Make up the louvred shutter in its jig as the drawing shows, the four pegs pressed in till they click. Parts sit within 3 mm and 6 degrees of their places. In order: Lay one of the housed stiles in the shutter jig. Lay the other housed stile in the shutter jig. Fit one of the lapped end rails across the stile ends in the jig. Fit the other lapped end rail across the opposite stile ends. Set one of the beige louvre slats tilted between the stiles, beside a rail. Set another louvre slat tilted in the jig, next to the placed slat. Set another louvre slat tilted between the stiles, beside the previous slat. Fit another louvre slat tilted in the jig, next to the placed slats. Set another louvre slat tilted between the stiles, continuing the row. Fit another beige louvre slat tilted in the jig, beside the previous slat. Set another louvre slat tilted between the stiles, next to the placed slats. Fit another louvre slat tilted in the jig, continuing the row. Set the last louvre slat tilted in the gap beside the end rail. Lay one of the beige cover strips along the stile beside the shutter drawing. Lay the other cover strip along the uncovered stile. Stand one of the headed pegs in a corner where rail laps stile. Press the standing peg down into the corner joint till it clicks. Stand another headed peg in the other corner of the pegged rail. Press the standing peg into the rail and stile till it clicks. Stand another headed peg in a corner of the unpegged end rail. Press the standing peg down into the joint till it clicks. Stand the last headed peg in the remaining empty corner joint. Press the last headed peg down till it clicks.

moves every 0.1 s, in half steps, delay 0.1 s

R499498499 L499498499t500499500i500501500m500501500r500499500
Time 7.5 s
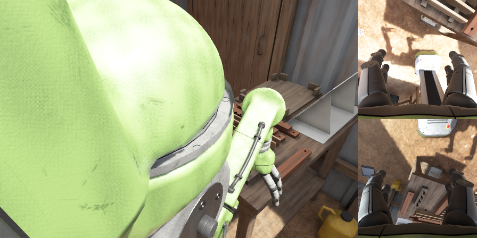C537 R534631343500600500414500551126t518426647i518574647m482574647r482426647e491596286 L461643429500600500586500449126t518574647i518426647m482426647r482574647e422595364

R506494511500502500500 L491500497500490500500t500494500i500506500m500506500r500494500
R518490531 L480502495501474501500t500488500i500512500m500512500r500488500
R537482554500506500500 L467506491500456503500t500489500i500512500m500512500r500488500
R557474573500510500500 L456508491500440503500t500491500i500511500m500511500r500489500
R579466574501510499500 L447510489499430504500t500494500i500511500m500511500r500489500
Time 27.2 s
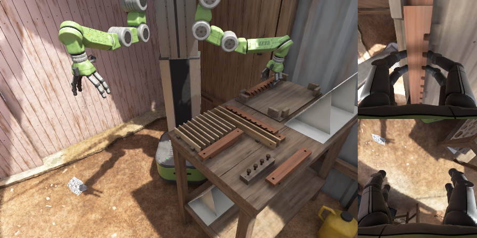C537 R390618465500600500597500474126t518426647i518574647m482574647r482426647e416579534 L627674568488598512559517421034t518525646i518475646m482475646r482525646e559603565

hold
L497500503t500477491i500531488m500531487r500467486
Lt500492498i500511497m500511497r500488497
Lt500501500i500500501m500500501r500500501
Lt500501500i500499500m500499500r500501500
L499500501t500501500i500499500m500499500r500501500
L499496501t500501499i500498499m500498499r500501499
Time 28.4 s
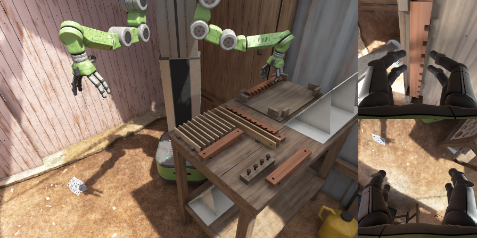C537 R390618466500600500597500474126t518426647i518574647m482574647r482426647e416579534 L623662561487598511568517429049t518533646i518468646m482468646r482533646e555600563

L439486396501448501500
L436496390502444504500
L434496389502442504500
L436498390500442503500
L436498390499442504500
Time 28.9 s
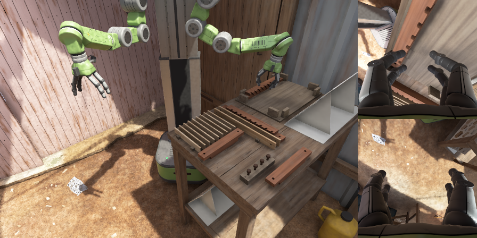C537 R390618465500600500597500474126t518426647i518574647m482574647r482426647e416579534 L607660532482598505594519471049t518532646i518468646m482468646r482533646e548604559

L436496390499442504500
L436496390497444503500
L433496390497444503500
L433496390499442504500
L434496389499442504500
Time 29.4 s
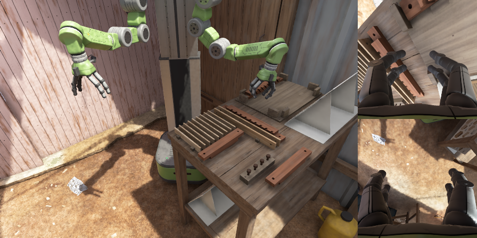C537 R389618465500600500597500474126t518426647i518574647m482574647r482426647e416579534 L590660502480598495595520522049t518532646i518468646m482468646r482533646e545611554

L436498393497444503500
L441512403497448503500
L450528419497458503500
L470536450497474503500
L490538482
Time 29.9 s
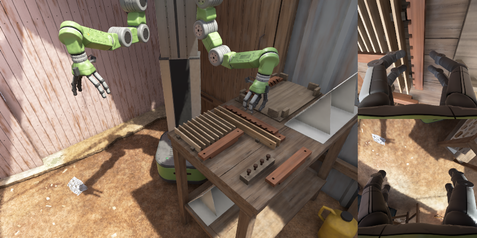C537 R389618465500600500597500474126t518426647i518574647m482574647r482426647e416579534 L577665478482598488579522557049t518532646i518468646m482468646r482533646e544618548

L499526499
hold
hold
L499498501
hold
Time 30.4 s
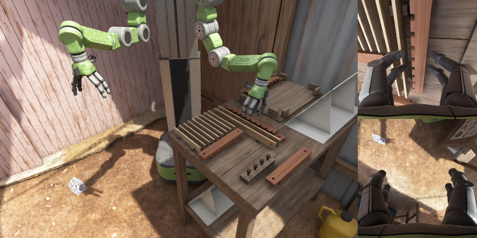C537 R389618466500600500597500474126t518426647i518574647m482574647r482426647e416579534 L577668478482597487578523558049t518532646i518468646m482468646r482533646e544619548

hold
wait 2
L501506501499498499500
L501516501
L501532501
L501542501
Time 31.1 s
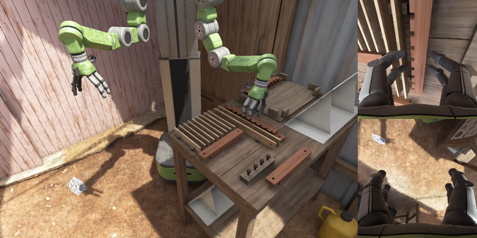C537 R389618465500600500597500474126t518426647i518574647m482574647r482426647e416579534 L577670478482597486578523558049t518532646i518468646m482468646r482533646e543620549

L501530501
hold
hold
hold
L499500501t500496500i500504500m500504500r500495500
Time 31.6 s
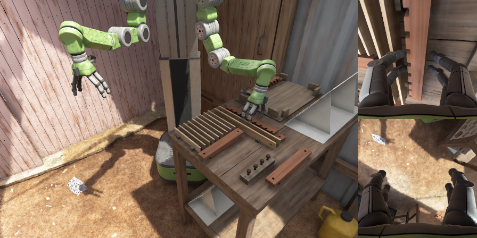C537 R390618465500600500597500474126t518426647i518574647m482574647r482426647e416579534 L577676478482597486578523558049t518532646i518468646m482468646r482533646e543620549

L497500500
L497502500t500496500i500504500m500504500r500495500
L497502500t500496500i500504500m500504500r500495500
Lt500496500i500504500m500504500r500495500
L499500501t500501500i500504500m500504500r500500501
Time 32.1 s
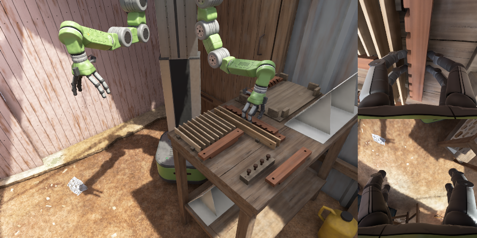C537 R390618465500600500597500474126t518426647i518574647m482574647r482426647e416579534 L577676477482597486578522558039t518527647i518472646m482472646r482527647e543621549

Lt500494498i500508498m500508498r500491497
Lt500482494i500524491m500525491r500474490
L499498501t500471488i500538482m500538482r500460480
L499490501t500470487i500541480m500541480r500458478
L500468503i500540481
L503444503i500539481m500539481r500459479
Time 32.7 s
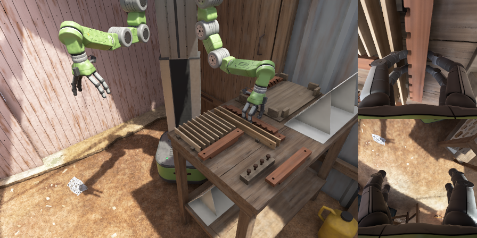C537 R390618465500600500597500474126t518426647i518574647m482574647r482426647e416579534 L576674477482597486578523558035t518525646i518475645m482475645r482526646e543620549

L509416505500504500500
L519404512501512499500
L549424527501532499500
L579458542503550500500
L595478548503560500500
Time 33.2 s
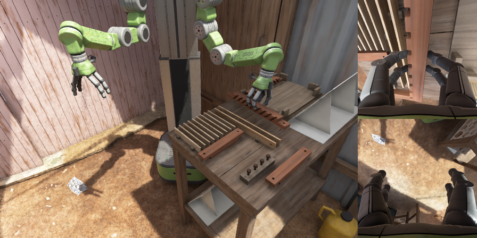C537 R389618465500600500597500474126t518426647i518574647m482574647r482426647e416579534 L586656483481598491589522540035t518525646i518475645m482475645r482525646e549613546

L599486549503562497500
L599488552503562497500
L599488552504562496500
L596488552503560494500
L595488554500560494500
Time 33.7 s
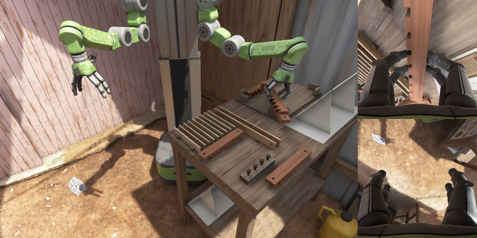C537 R390618465500600500597500474126t518426647i518574647m482574647r482426647e416579534 L612654496481598504597520487035t518525646i518475645m482475645r482526646e563601541

L595486554500562494500
L596486552500562494500
L596488552500562494500
L595490551500560494500
L585500547500554494500
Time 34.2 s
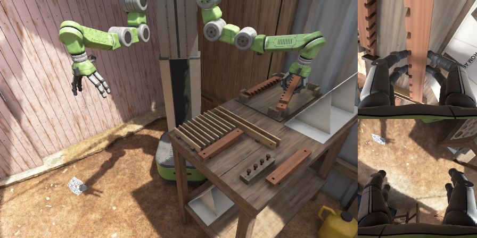C537 R390618465500600500597500474126t518426647i518574647m482574647r482426647e416579534 L638653510488598512575517436035t518525646i518475645m482475645r482525646e578592540

L572512540500546494500
L543524524500528494500
L516530509
L500520503
L497504500
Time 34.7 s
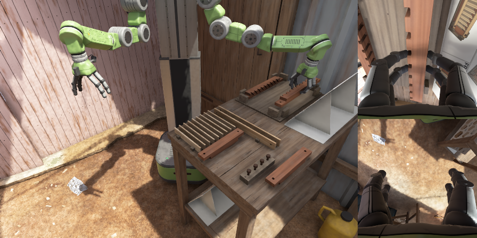C537 R390618465500600500597500474126t518426647i518574647m482574647r482426647e416579534 L648659516493599515560516422035t518525646i518475645m482475645r482525646e583592541

hold
hold
hold
L500504503
L500512503
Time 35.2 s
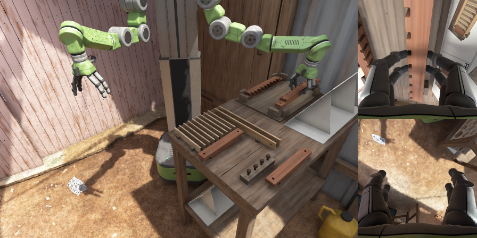C537 R390618465500600500597500474126t518426647i518574647m482574647r482426647e416579534 L648660515494599515560515422034t518525646i518475645m482475645r482525646e583592541

L499516501501500499500
L497514500
L493510496
L493504493
L496504493497502503500
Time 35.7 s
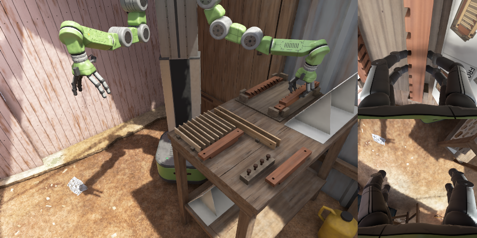C537 R390618465500600500597500474126t518426647i518574647m482574647r482426647e416579534 L648664514494599515560516422034t518525646i518475645m482475645r482525646e583594540

L500510497495502506500
L501518501
L503524503
L503528503
L501528501
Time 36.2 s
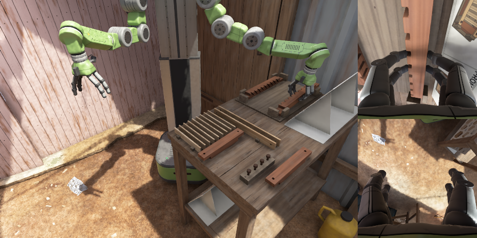C537 R389618465500600500597500474126t518426647i518574647m482574647r482426647e416579534 L648669514492599513559516421034t519524645i518474645m482474646r482524646e585594539

L499528504
L499532504
L499534504499500504500
hold
hold
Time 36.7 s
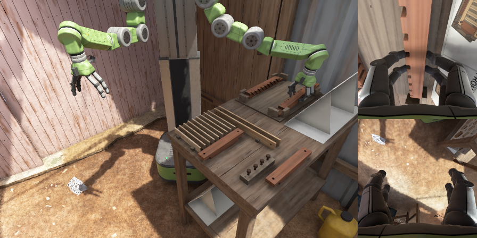C537 R388618466500600500597500474126t518426647i518574647m482574647r482426647e416579534 L648670514493599512560514421034t519522644i518473645m482473646r482522644e586594539

Lt500475490m500542480r500463482
L496526507
L497510509503500503500
L498490511
L498468511503500500500
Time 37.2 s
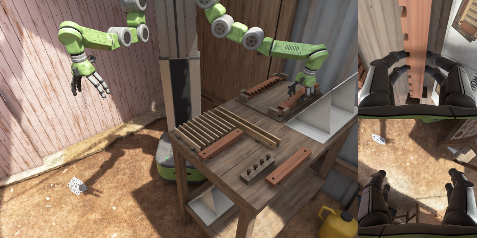C537 R389618465500600500597500474126t518426647i518574647m482574647r482426647e416579534 L648669514492599513559515421034t519523645i518474645m482474646r482523645e585594540

L499448510r500461480
L497442509503500497500t500473488m500540481
L495452509
L495472506
L499488501
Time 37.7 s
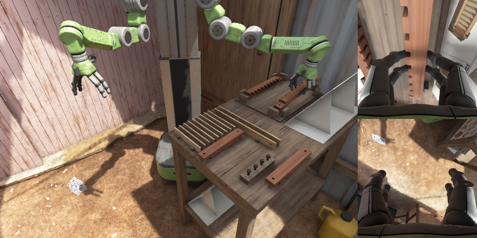C537 R389618466500600500597500474126t518426647i518574647m482574647r482426647e416579534 L648658516494599515560515421034t519523645i518474645m482474646r482524645e583592541

L500498500500500500500
hold
hold
hold
hold
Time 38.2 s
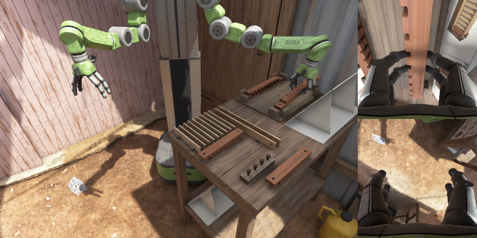C537 R390617465500600500597500474126t518426647i518574647m482574647r482426647e416579534 L648659515494599515560515421034t519523645i518474645m482474646r482524645e583592541

hold
hold
L499496501
hold
hold
hold
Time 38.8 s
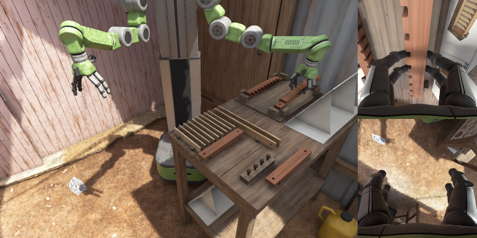C537 R390618465500600500597500474126t518426647i518574647m482574647r482426647e416579534 L648659515494599515560516421034t519523645i518474645m482474646r482524645e583592541

L497496503493500504500
L499498504486500509500
hold
hold
hold
